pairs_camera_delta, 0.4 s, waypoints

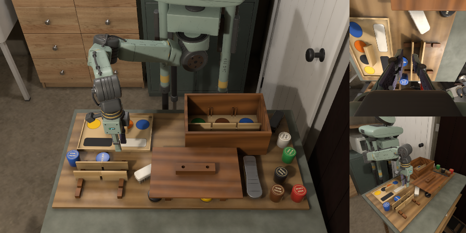R -185 88 1238, 2 68 73, -1 73 -68, 22. Base. Camera 1097, -1 -69 -72

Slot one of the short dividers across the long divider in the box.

position x=-34 y=+44 z=+22 rotation rx=-0.5 ry=-0.1 rz=+0.6 grip=+1 | base forward=+0 left=+0 turn_left=+0.0
